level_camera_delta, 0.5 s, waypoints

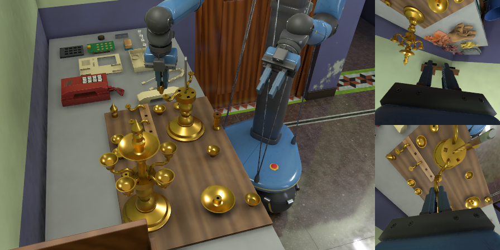R -78 674 967, 1 100 5, 99 0 -11, 10. L 220 590 811, -48 50 -72, 83 0 -56, 26. Base. Camera 955, 0 66 75, 100 0 0

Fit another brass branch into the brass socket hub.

R595487508497423499490 L500499500 B500500500
